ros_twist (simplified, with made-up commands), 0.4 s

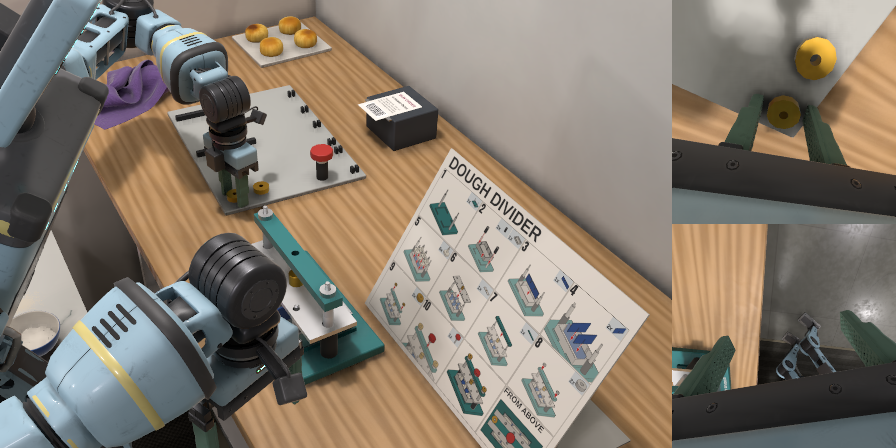R 468 -363 1058, 0 0 -100, -64 -77 0, 110. L 347 364 844, 0 0 -100, 67 -75 0, 43. Base. Camera 577 -953 1789, -2 79 -61, 100 2 -1

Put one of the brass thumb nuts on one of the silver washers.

right_twist: {linear: {x: 0.000, y: 0.000, z: 0.000}, angular: {x: 0.00, y: 0.00, z: 0.00}}
right_gripper: {position: 0.110}
left_twist: {linear: {x: 0.000, y: 0.000, z: 0.000}, angular: {x: 0.00, y: 0.00, z: 0.00}}
left_gripper: {position: 0.000}
cmd_vel: {linear: {x: 0.000, y: 0.000}, angular: {z: 0.000}}
